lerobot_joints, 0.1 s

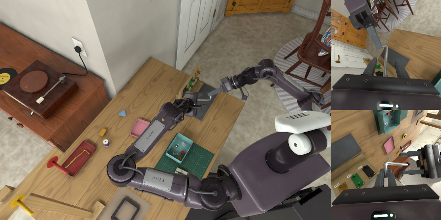R joints 46 56 -33 117 -67 6 125, 490 -88 1007, 27 74 -61, -36 67 65, 9. L joints 100 54 -99 121 -33 6 -148, 476 -10 1015, 26 -76 -60, -65 32 -69, 50. Torso joints 674. Base. Camera 45 415 1932, 44 -23 -87, -45 -89 1
{"right_j1.pos": 46.2, "right_j2.pos": 55.7, "right_j3.pos": -33.1, "right_j4.pos": 117.1, "right_j5.pos": -67.3, "right_j6.pos": 5.8, "right_j7.pos": 124.8, "right_grip.pos": 8, "left_j1.pos": 99.8, "left_j2.pos": 53.9, "left_j3.pos": -98.9, "left_j4.pos": 121.2, "left_j5.pos": -32.8, "left_j6.pos": 5.7, "left_j7.pos": -148.1, "left_grip.pos": 45, "t1.pos": 674.0, "forward.pos": 0.0, "left.pos": 0.0, "turn_left.pos": 0.0}

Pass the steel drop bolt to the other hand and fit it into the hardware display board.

{"right_j1.pos": 47.1, "right_j2.pos": 55.6, "right_j3.pos": -33.7, "right_j4.pos": 116.1, "right_j5.pos": -66.9, "right_j6.pos": 5.8, "right_j7.pos": 119.2, "right_grip.pos": 0, "left_j1.pos": 102.2, "left_j2.pos": 59.4, "left_j3.pos": -97.3, "left_j4.pos": 124.0, "left_j5.pos": -35.9, "left_j6.pos": 9.2, "left_j7.pos": -146.3, "left_grip.pos": 45, "t1.pos": 674.0, "forward.pos": 0.0, "left.pos": -0.1, "turn_left.pos": 0.0}
